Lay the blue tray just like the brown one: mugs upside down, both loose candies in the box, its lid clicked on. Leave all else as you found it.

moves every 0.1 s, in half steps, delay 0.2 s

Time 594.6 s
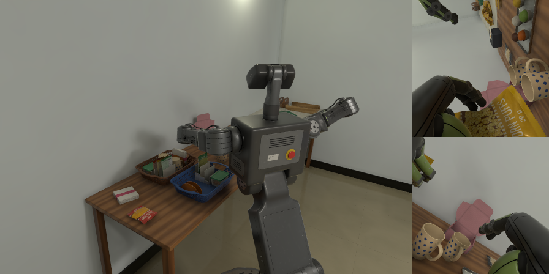C521 R587649636458582539439443555096t515490624i524603625m507603626r490541566l479539560e677582573 L533647619435548559439514422058t515490624i524417625m507415626r490460565l479461559e475616557

B482533509
B485528508
B488523507
B492516505
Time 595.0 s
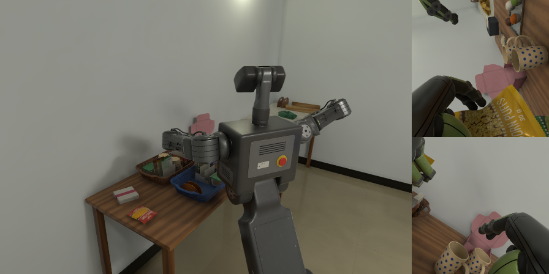C521 R569648620457582537437443553096t515490624i524603625m507603626r490541566l479539560e660582560 L515647602433548557442514420058t515490624i524417625m507415626r490460565l479461559e458616535

B495509503
hold
hold
hold
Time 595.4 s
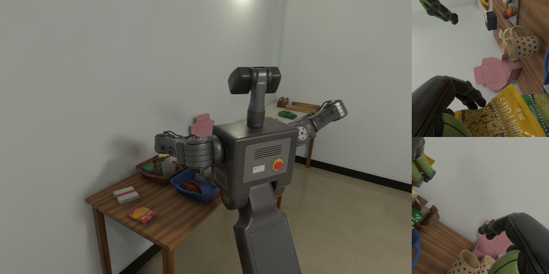C521 R562648615456582537436443552096t515490624i524603625m507603626r490541566l479539560e656582557 L509647596433548556443514419058t515490624i524417625m507415626r490460565l479461559e455616530

hold
hold
hold
hold
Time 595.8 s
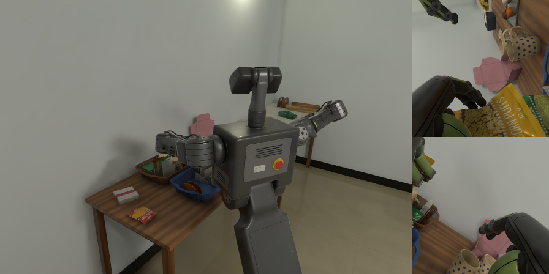C521 R563649616456582536436443552096t515490624i524603625m507603626r490541566l479539560e656582557 L510647596432548556443514419058t515490624i524417625m507415626r490460565l479461559e455616530

hold
hold
hold
L498520495
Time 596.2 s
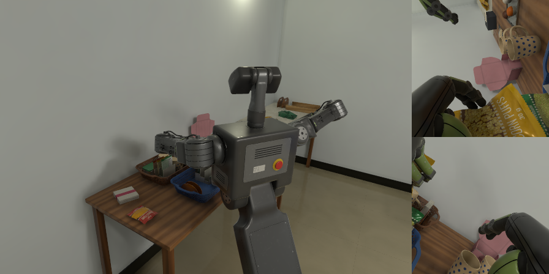C521 R563649615456582536436443552096t515490624i524603625m507603626r490541566l479539560e656582557 L510647596432548556443514419058t515490624i524417625m507415626r490460565l479461559e455616530

L497542492
L497550492
L499538493
L500522496
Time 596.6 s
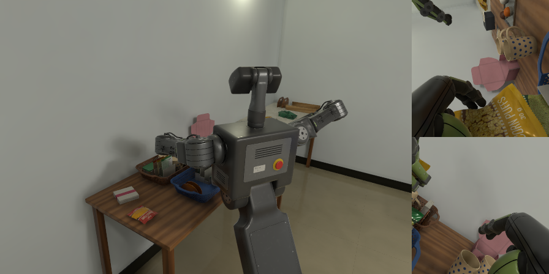C521 R563649616456582536436443552096t515490624i524603625m507603626r490541566l479539560e656582557 L510652595432548556443514419058t515490624i524417625m507415626r490460565l479461559e455619529

L500506496
hold
hold
hold
